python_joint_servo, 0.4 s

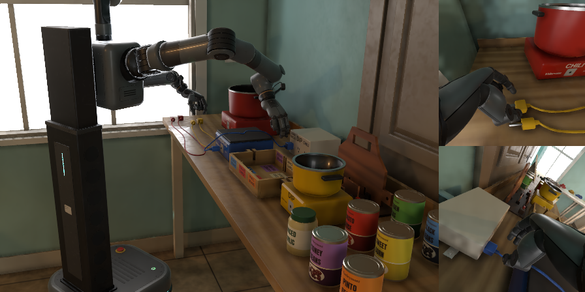R joints 87 98 -109 92 -107 85 -41, 444 -565 95, 14 -10 -99, -55 -84 1, 31, tips 16 23 123, 26 71 125, 6 71 124, -13 40 67. L joints 39 39 -42 97 66 -56 37, 596 17 54, -29 -49 -82, -92 38 11, 21, tips 17 -20 123, 26 -72 125, 6 -44 75, -13 -40 67. Torso joints 634. Base. Camera -988 -1452 574, 73 61 -31, 65 -76 1
right.servo_j([1.522, 1.718, -1.908, 1.604, -1.875, 1.480, -0.710])
right.gripper.move(0.031)
right.move_thumb(0.016, 0.023, 0.123)
right.move_index(0.026, 0.071, 0.125)
right.move_middle(0.006, 0.071, 0.124)
right.move_ring(-0.013, 0.040, 0.067)
left.servo_j([0.674, 0.674, -0.736, 1.698, 1.155, -0.978, 0.645])
left.gripper.move(0.021)
left.move_thumb(0.017, -0.020, 0.123)
left.move_index(0.026, -0.072, 0.125)
left.move_middle(0.006, -0.044, 0.075)
left.move_ring(-0.013, -0.040, 0.067)
torso.move(0.634)
base.move(0.000, 0.000, 0.000)

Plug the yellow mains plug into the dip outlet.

right.move_thumb(0.017, 0.023, 0.123)
right.move_ring(-0.013, 0.040, 0.066)
left.servo_j([0.640, 0.640, -0.771, 1.668, 1.103, -0.926, 0.644])
base.move(0.000, 0.000, 0.001)
